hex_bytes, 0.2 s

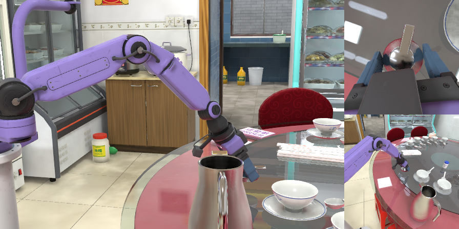R 203 423 1113, 50 85 15, 29 0 -96, 80. Camera 507, 0 22 97, 100 2 0

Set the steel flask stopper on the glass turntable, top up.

7917F08D580080080051B
